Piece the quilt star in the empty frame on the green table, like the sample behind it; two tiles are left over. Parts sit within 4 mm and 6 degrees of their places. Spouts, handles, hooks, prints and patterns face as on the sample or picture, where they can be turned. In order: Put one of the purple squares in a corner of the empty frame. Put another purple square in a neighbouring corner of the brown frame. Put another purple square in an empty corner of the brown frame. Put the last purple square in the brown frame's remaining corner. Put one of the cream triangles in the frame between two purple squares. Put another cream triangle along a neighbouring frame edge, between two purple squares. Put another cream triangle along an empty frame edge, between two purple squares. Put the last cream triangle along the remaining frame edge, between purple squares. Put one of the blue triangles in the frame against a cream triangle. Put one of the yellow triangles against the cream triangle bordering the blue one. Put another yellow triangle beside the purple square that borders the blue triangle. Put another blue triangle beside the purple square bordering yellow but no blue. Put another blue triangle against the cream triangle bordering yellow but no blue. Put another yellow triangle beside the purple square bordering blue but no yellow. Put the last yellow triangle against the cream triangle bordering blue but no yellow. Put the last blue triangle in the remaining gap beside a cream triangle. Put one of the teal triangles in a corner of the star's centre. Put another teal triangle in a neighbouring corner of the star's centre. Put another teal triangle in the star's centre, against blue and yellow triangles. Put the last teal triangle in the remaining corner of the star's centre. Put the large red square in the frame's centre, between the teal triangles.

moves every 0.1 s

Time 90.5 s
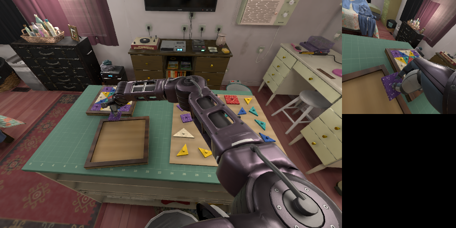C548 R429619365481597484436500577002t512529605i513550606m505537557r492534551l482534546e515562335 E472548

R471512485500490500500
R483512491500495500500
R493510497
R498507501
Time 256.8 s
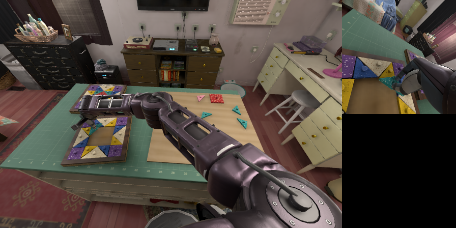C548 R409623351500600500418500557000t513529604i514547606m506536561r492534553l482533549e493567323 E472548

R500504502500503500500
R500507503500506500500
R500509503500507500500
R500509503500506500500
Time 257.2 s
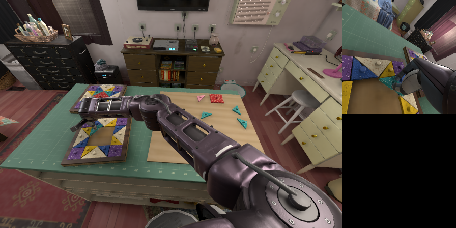C548 R409626352500600500423500563000t513529604i514547606m506536561r492534553l482533549e492568322 E472548

R500509503500504500500
R500509502
R499508502
R498506503
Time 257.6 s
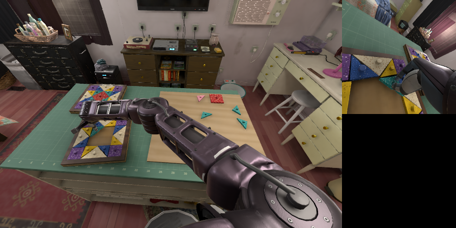C548 R409629352500600501424500565000t513529604i514547606m506536561r492534553l482533549e491570321 E472548

R495503505
R493502506
R495503504
R499504502i500498500
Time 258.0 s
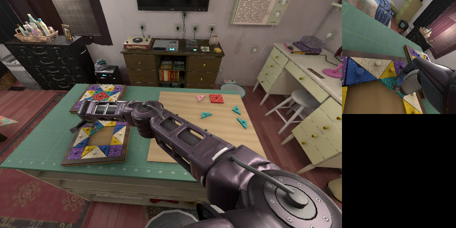C548 R407629353500600500424500565001t513527604i514546605m506536561r492534553l482533549e487570318 E472548

R501505502
Rt500503500
Ri500498499
hold
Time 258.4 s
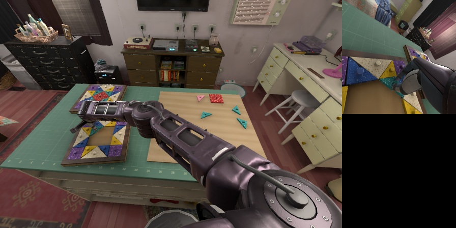C548 R407629353500600501424500565001t512527605i514546605m506536561r492534553l482533549e487570318 E472548

hold
R500504502t500502500i500499500
R500503502t500500499i500500501
Rt500498500i500502500
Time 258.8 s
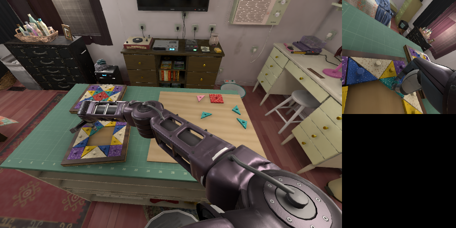C548 R407629353500600500424500565002t512527605i514546606m506536561r492534553l482533549e487570318 E472548

Rt500496500i500504500
R501502502t501490500i499515500r500500501
R501499502t501489500i499516499m500500501l500500501
R502492502t501495499i499516498r500500501
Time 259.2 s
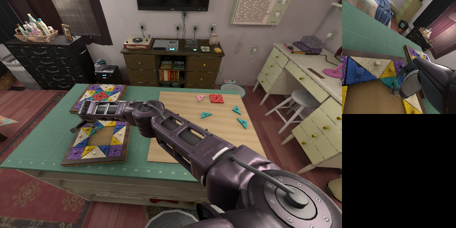C548 R407629353500600501424500565019t513517605i513560605m506536561r492534554l482533549e488570318 E472548

R506485504500501500500t500500499i499505499r500500501
R519480509500503500500t500503500i500499501
R533480514499505500500i500496501m499500501e535483527
R544485518499507500500e544485527
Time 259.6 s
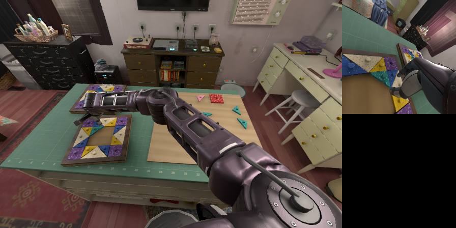C548 R414622356500600501427500568018t513518605i513562605m505536562r492533555l482533550e497566326 E472548

R551492520499508500500e548490524
R553497521499508500500e548493520
R554499521500508500500
R554501520500507499500
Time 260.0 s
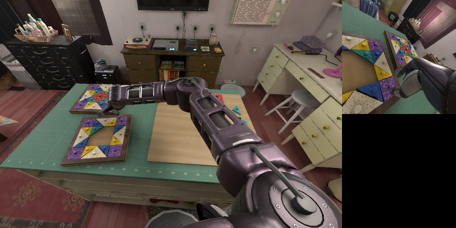C548 R438619365500600501436499577017t513519605i513560605m505536562r492533555l482533550e517562335 E472548

R554501520499507499500
R554502519499508500500
R555502518499508500500e546495502
R556502517500508500500e546494499
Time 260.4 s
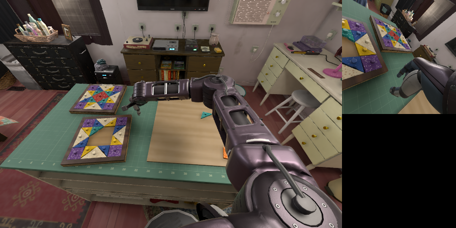C548 R461619372500600500445500584017t513519605i513560605m505536562r492533555l482533550e537562337 E472548

R555501516500508500500e545495496
R555502514499508499500e542496494
R556501513499508499500e543495491
R557501511500508500500e544495488
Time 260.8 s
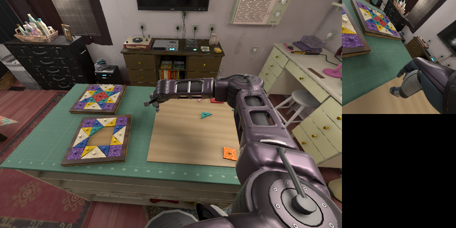C548 R481619377500600500454500589017t513519605i513560605m505536562r492533555l482533550e555560335 E472548

R557501509500508500500e542495486
R557502508499508500500e542494483
R557502506499508500500
R556502504500508499500
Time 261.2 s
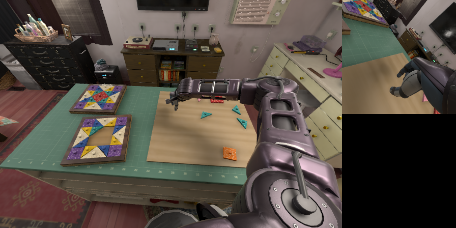C548 R508619380500600500466500594017t513519605i513560605m505536562r492533555l482533550e572558328 E472548

R556501502500507499500
R557501501500507500500
R557502499499508500500
R558502497499508500500
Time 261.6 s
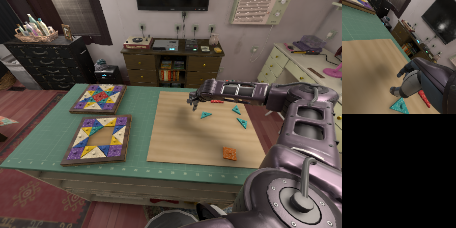C548 R532619379500600500477500597017t513519605i513560605m505536562r492533555l482533550e586556318 E472548

R557501495500508500500
R556501494500508500500
R556502493500508500500
R556502491499508500500
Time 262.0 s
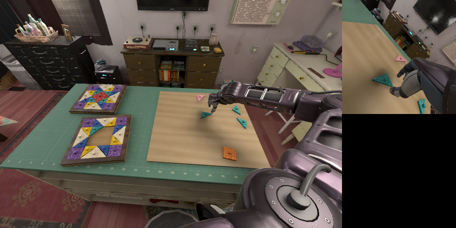C548 R555619376500600500488500599017t513519605i513560605m505536562r492533555l482533550e597553306 E472548

R556501490499508500500
R556502489500508500500
R555503489500508500500
R555506488500508499500
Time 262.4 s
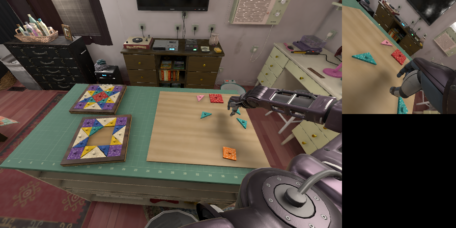C548 R578619371499600500499500600017t513519605i513560605m505536562r492533555l482533550e605550294 E472548

R553510488500508500500e511496475
R544514490499506500500e508499482
R531517493499504500500
R518516497
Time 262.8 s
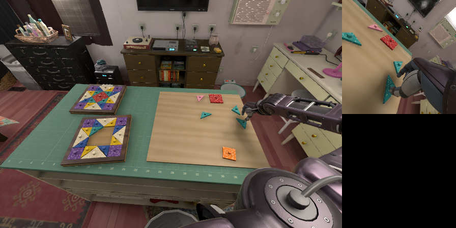C548 R594625367499600499507501600017t513519605i513560605m505536562r492533555l482533550e607549288 E472548

R508513500
R502508501
hold
R500502501500501500500
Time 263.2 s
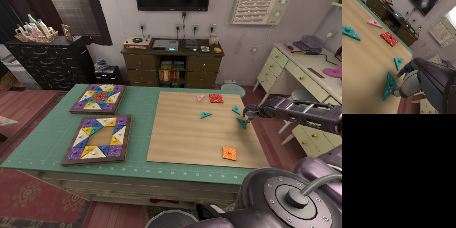C548 R595627366500600499507501600017t513519605i513560605m505536562r492533555l482533550e607549288 E472548

R500502502
hold
hold
hold
R501507501501500500500t500505500i500495500
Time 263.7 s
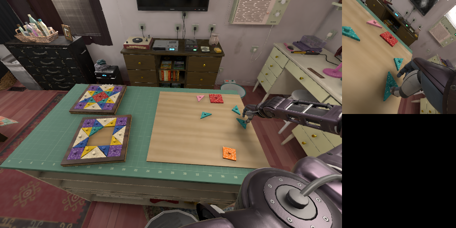C548 R595627366500600499508501600017t513519605i513560605m505536562r492533555l482533550e607550288 E472548

R502512501
R501513501t500505500i500495500
R501509502t500505500i500495500
Rt500505500i500495500
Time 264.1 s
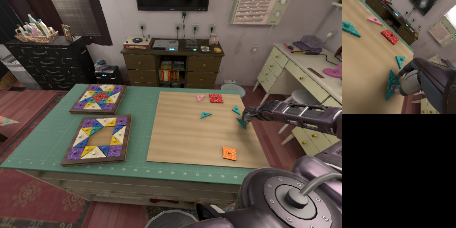C548 R596631366500600500508500600009t513524605i513556605m505536562r492533555l482533550e606550290 E472548

Rt499505500i500495500
R500502501t500505500i501495500
Rt500505500i501494500
Rt500502499i500498499
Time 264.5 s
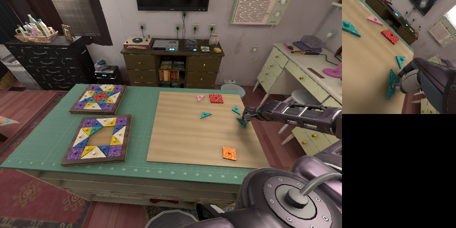C548 R596631367500600501508500600001t513530605i513550606m505536562r492533555l482533550e606550290 E472548

R501501501t500502499i500497499m500500499
R501501501r500500499l500500499
R501498501i500499499m500500498
R500491501
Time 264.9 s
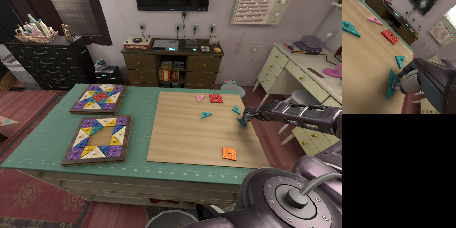C548 R596631366500600500508500600000t512530605i513549605m505537561r492533554l482533549e606550290 E472548

R498484502
R488476503500498499500
R475472504500497499500
R460478506500496500500
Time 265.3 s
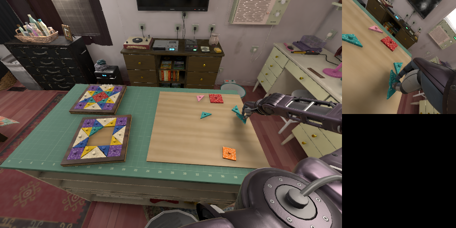C548 R590621367501600501506499600000t513530605i513549605m505537561r492533554l482533549e607549287 E472548

R449487507500495501500
R443494507499494500500
R443498507499494500500
R442500506500494500500
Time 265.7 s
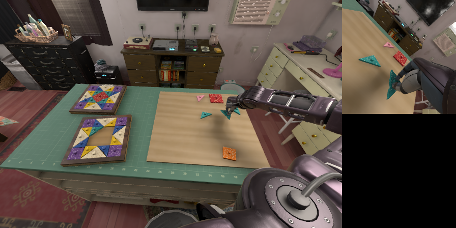C548 R568617369501600500498500600000t513530605i513549605m505537561r492533554l482533549e604550294 E472548

R443501505500494501500
R443502504500494501500
R442502504500495500500
R442502503500495500500
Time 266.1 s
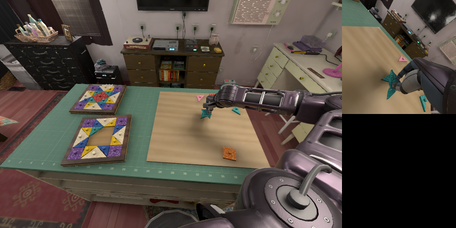C548 R544617370500600500490500600000t513530605i513549605m505537561r492533554l482533549e597554307 E472548

R442501502500494500500e474506531
R442501500500494500500e470504531
R443501499500494500500
R443502498500494501500
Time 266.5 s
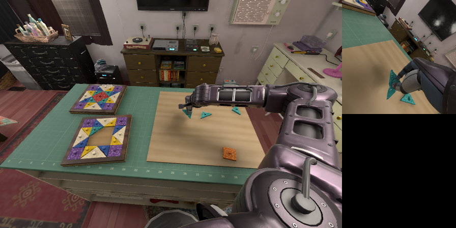C548 R519617370501600501482499598000t513530605i513549605m505537561r492533554l482533549e584556320 E472548

R443501497500494501500
R442501496500495500500
R442501495500495500500e456504523
R443502494500494500500e455502520
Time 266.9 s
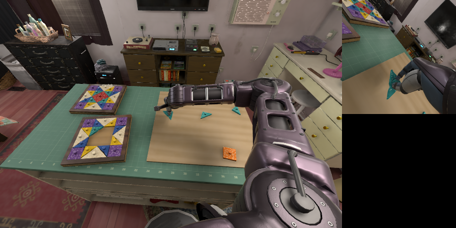C548 R495617367500600501474499597000t513530605i513549605m505537561r492533554l482533549e567559331 E472548

R444501493500494500500
R444501492500495500500
R443501490500495501500
R443501489500494501500e449502507
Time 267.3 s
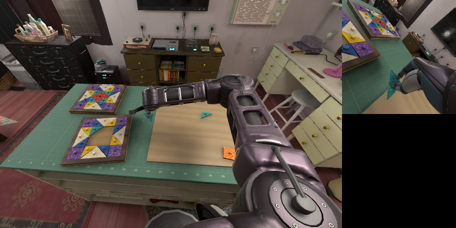C548 R471617363500600501467499594000t513530605i513549605m505537561r492533554l482533549e547561336 E472548

R444501489500494500500
R444501489500494500500
R445502488500494501500
R445504488500495501500
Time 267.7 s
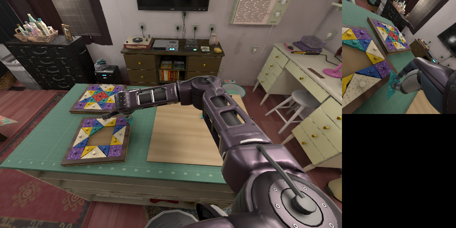C548 R448617358500600500459500591000t513530605i513549605m505537561r492533554l482533549e526562337 E472548

R446506488500495500500e448502489
R453509489500495500500
R462512491500496501500
R477513496500498501500
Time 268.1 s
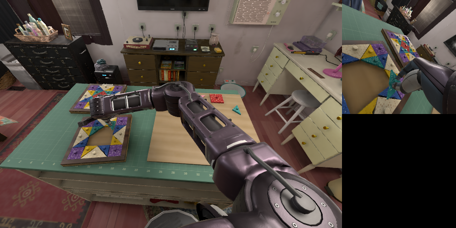C548 R430619353501600500453500588000t513530605i513549605m505537561r492533554l482533549e507564331 E472548

R490511499
R497507501
R500505501
hold
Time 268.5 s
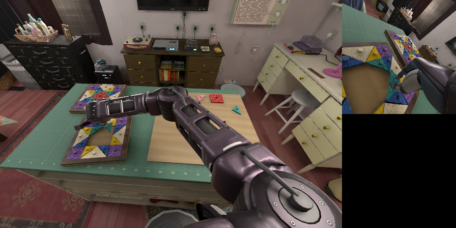C548 R425623352500600500452500588000t513530605i513549605m505537561r492533554l482533549e504567330 E472548

hold
hold
R500504502500499500500
R500507502500498500500
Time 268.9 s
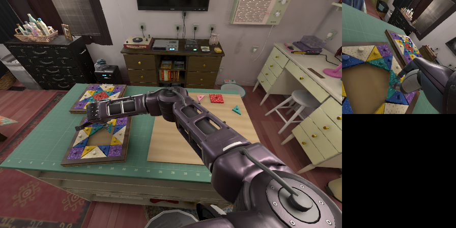C548 R425624352500600501451499587000t513530605i513549605m505537561r492533554l482533549e504567330 E472548

R499509502500497500500
R500509502
R500509502500499500500
R502509503
